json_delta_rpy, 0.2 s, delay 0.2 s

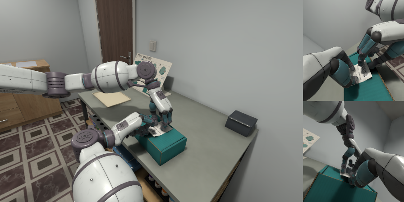R 673 -30 111, 79 -9 -60, 57 -21 79, 10, tips 22 36 154, 23 78 155, 9 54 93. L 740 -32 100, 1 -1 -100, -1 100 -1, 10, tips 22 -36 153, 23 -80 155, 9 -54 93. Base. Camera 346 -378 509, 61 63 -48, 74 -67 5

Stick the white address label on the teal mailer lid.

{"right": {"position": {"x": -7.7, "y": -21.7, "z": 0.3}, "rotation": {"roll": -3.1, "pitch": 0.6, "yaw": 2.9}, "grip": 0.06, "thumb": {"thumb_x": -0.4, "thumb_y": 1.8, "thumb_z": -0.8}}, "left": {"grip": 0.11}}
